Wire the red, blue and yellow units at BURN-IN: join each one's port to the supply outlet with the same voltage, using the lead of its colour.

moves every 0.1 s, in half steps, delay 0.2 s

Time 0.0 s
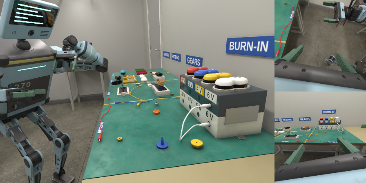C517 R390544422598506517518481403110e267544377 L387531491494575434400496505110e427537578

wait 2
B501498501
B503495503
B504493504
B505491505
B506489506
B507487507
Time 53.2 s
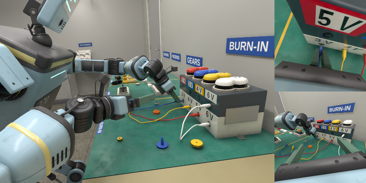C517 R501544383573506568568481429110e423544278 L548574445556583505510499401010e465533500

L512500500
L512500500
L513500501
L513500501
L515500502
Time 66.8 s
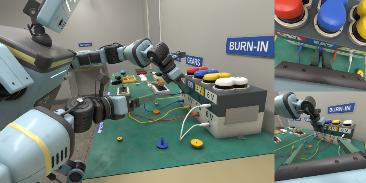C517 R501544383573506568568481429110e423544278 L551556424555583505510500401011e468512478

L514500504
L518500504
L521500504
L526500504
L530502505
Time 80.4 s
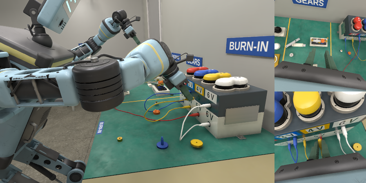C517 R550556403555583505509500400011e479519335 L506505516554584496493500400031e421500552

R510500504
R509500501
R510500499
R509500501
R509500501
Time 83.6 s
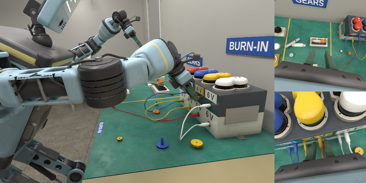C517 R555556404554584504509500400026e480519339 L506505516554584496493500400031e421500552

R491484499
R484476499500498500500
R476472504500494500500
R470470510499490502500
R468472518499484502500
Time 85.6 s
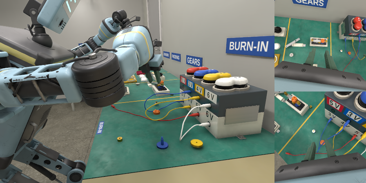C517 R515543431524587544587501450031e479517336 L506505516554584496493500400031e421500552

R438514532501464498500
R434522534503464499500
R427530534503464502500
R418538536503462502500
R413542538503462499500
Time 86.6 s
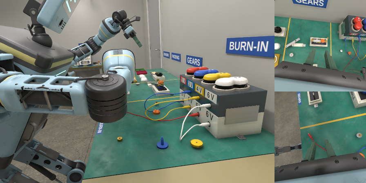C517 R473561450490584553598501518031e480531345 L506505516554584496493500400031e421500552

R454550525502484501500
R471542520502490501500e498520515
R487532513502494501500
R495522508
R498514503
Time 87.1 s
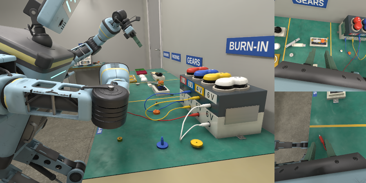C517 R462573456481584551595501532031e479538351 L506505516554584496493500400031e421500552

hold
hold
hold
R501500503500498500494
R501502506501494498500
R500504507499492497500
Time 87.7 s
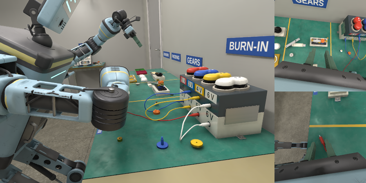C517 R461575457481584551594501533028e479540352 L506505516554584496493500400031e421500552

R500504507498490499500
R500504507500488500500
R500504507500490500500
R499504509500490500500
R502504508501490498500
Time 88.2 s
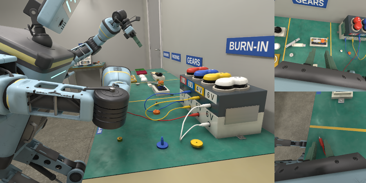C517 R461576459477584549591500542025e479540355 L506505516554584496493500400031e421500552

R500506507501492498500
R501508503
R500510500
R500510500
R498510499
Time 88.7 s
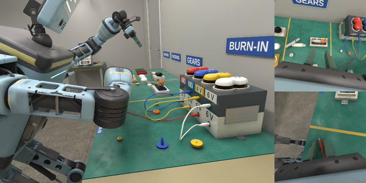C517 R462578460475584548588499547025e478541357 L506505516554584496493500400031e421500552

R498510499
R500510500
R502510501
R500510500
R500500500
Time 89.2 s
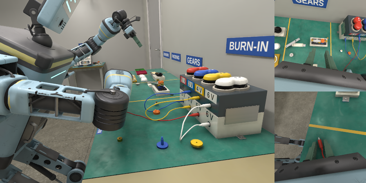C517 R461581460475584548588499547025e478542356 L506505515554584496493500400031e421500552

hold
hold
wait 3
R500500500500500500475
hold
hold
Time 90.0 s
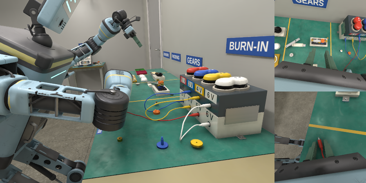C517 R461581460475584548588499547025e478542356 L506505516554584496493500400031e421500552

hold
hold
hold
R501494498
R502488497
R505480496500502500500
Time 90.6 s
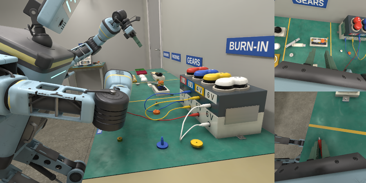C517 R461580460475584548588499547011e478542356 L506505516554584496493500400031e421500552

R507474497500506500500
R511470502500512500500
R517468506502518501500
R521468511502524501500
R525470516502528501500
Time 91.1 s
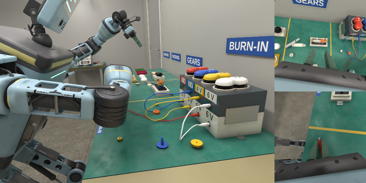C517 R464573460479584551592499539011e479538356 L506505516554584496493500400031e421500552

R526474523504532500500
R529478525504536500500
R529478525504538500500
R530478524504538498500
R531478522504538498500
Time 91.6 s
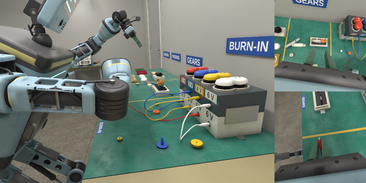C517 R471566466496582558600500508011e480534358 L506505516554584496493500400031e421500552

R536478518503538499500
R544476509503538499500
R553474498501538498500
R562470487500538500500
R568470479500538500500
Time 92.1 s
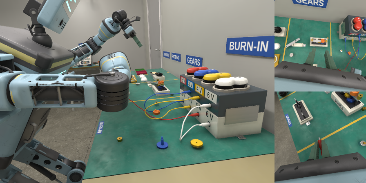C517 R483559470518580557596499472011e480530362 L506505516554584496493500400031e421500552

R575468471498536499500
R580468467497536501500e503466492
R578470466497538501500
R574476468497538501500
R570480471499538502500
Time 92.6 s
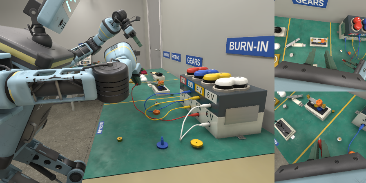C517 R503551462536581547580499440011e481522361 L506505516554584496493500400031e421500552

R566486470499538502500
R560492472497538501500
R557496472497538501500
R555498476499536502500
R555500476499536502500
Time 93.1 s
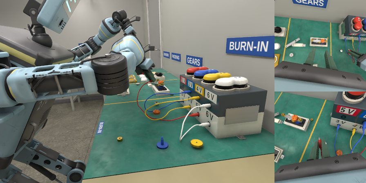C517 R521547454549582530554499416011e480518363 L506505516554584496493500400031e421500552

R554500475499536502500
R554500475499536502500
R549506479499532502500
R545514481500528500500
R539522487500522500500
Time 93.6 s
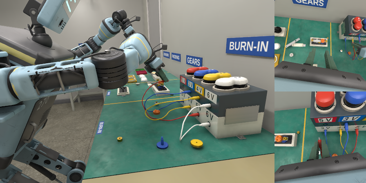C517 R536548448554584512523499403011e479516370 L506505516554584496493500400031e421500552

R532526490500516500500
R524526496500508500500
R517524499
R510520499500500500500
R506512499
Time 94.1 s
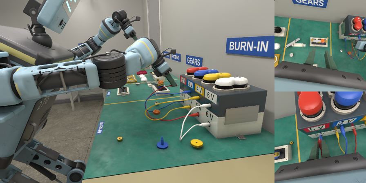C517 R544554446554584505510499401011e478519375 L506505516554584496493500400031e421500552

R503506499
hold
hold
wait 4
R502500501500502500500
R506500501
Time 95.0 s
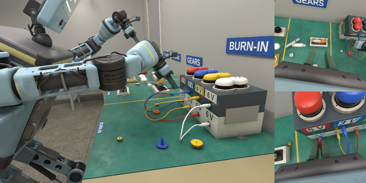C517 R545556445554584505510499401011e478519375 L506505516554584496493500400031e421500552

R508500503501502498500
R509500501499502497500
R509502501499502497500
R509502501
R509502501
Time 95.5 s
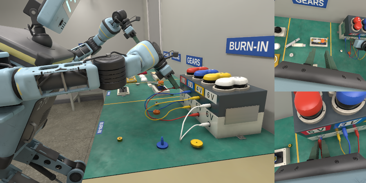C517 R547556446556583504508499400011e478519377 L506505516554584496493500400031e421500552

R509500501
R509500501
R512500500
R512500500
R509498501
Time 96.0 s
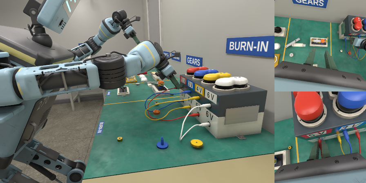C517 R549556446556583504508499400011e477519379 L506505516554584496493500400031e421500552

R513500501
R513502501
R513502501501500498500
R513502501
R516502501
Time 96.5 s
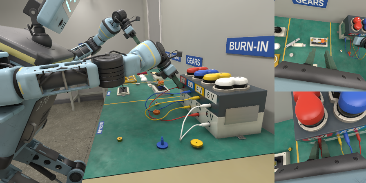C517 R551556446556583504508499400011e476519381 L506505515554584496493500400031e421500552

R521502501
R523502500
R528502501
R532502501
R506504501501500498500
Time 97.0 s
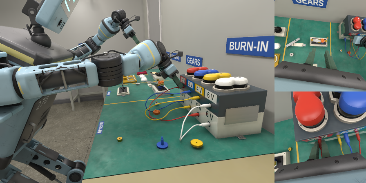C517 R551556446554584503508499400011e475518384 L505505515554584496493500400031e421500552

R506504501500500496500
hold
hold
hold
hold
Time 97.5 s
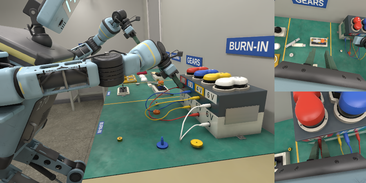C517 R551556446555584503508498400011e476518383 L506505515554584496493500400031e421500552

R503502499503500495500
R498502499
hold
hold
R498500499
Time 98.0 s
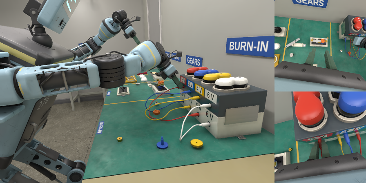C517 R551556446557582504508500400011e477519380 L506505516554584496493500400031e421500552

hold
R498500499499500502515
hold
hold
hold
R498500499500500500534
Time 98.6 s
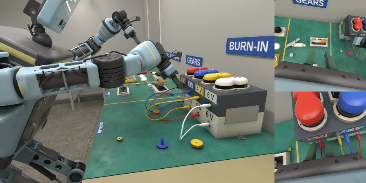C517 R551556446556583504508499400026e477519380 L506505516554584496493500400031e421500552

R496494500
R493488500
R484476499
R475466499
R462454497499500497500
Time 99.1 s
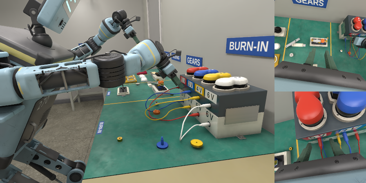C517 R549553446556583504508499400060e477518379 L506505516554584496493500400031e421500552

R449444494500500496500
R438434494501500494500
R430432494500500493500
R432438495500500493500
R441450496499500494500
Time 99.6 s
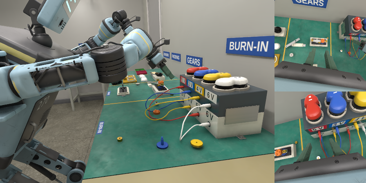C517 R534537444560580504508500400060e479511370 L506505515554584496493500400031e421500552

R459464498499500497500
R475476499499502497500
R489490498
R496498500500500500500
hold
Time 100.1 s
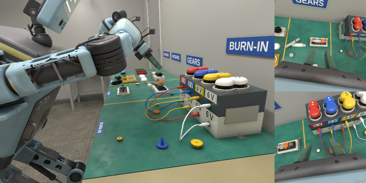C517 R524528444564577504507499400060e479506367 L506505516554584496493500400031e421500552

hold
hold
hold
hold
hold
